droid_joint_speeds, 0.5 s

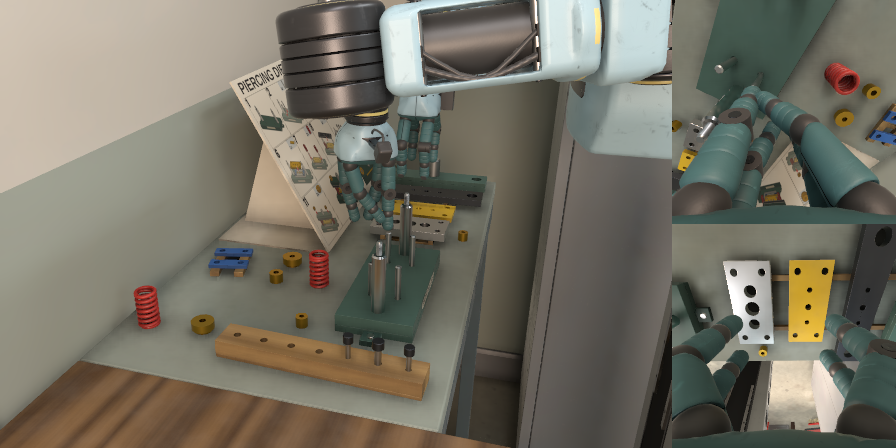R joints 93 58 -105 133 -98 80 -15, 344 -172 936, 0 0 -100, 1 -100 0, 69, tips 19 -43 131, 19 43 131, -19 43 131, -19 -43 131. L joints 84 25 -97 110 -99 83 116, 382 28 920, 0 0 -100, 86 50 0, 0, tips 19 -18 129, 19 -28 141, -19 -10 139, -19 10 140. Torso joints 727. Base. Camera 166 850 1273, 28 -87 -40, -95 -30 -1

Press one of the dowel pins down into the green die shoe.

[0.00, 0.00, 0.00, -0.01, 0.00, 0.00, 0.00, 0.38, 0.000, 0.000, 0.000, 0.000, 0.000, 0.000, 0.000, 0.000, 0.000, 0.000, 0.000, 0.000, -0.03, -0.01, -0.03, -0.03, -0.04, -0.03, -0.01, 1.00, 0.000, -0.002, -0.006, 0.000, 0.001, 0.000, 0.000, 0.000, 0.000, 0.000, 0.000, 0.000, 0.000, 0.000, 0.000, 0.000]
